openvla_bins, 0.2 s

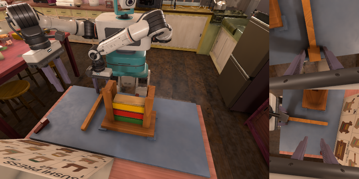R -299 -21 555, 12 76 64, -20 65 -74, 43. L -191 14 810, -2 75 67, -98 -14 14, 62. Base. Camera 582, 2 -75 -67

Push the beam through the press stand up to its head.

128 128 128 128 128 128 85 128 128 128 128 128 128 55 128 128 128
